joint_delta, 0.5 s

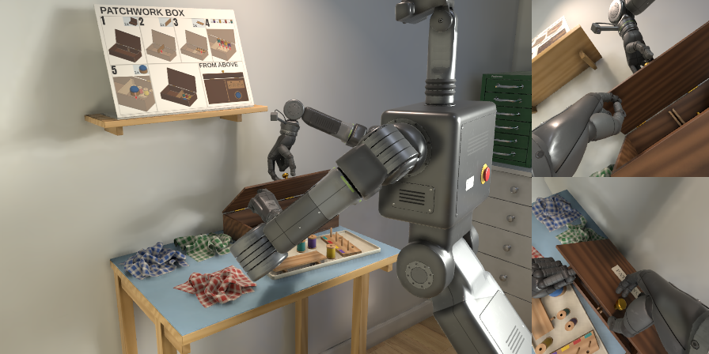R joints 70 22 -48 73 65 -101 37, 538 -122 201, -51 16 -85, 86 14 -49, 45, tips 15 17 124, 24 76 125, 6 77 125, -10 39 65, -21 39 58. L joints 44 34 -81 102 -58 -46 108, 533 15 117, 77 -35 -53, -48 22 -85, 0, tips 33 -78 94, 29 -109 122, 5 -40 64, -10 -38 59, -22 -37 55. Torso joints 320. Base. Camera -393 1082 604, 62 -74 -26, -77 -64 -2

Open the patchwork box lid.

R519491501469501496485499t500500500m500500500r500501501l500500501 L500500500500501500500500t500500500i500496498m500501500r500500500l500501500 B500500500
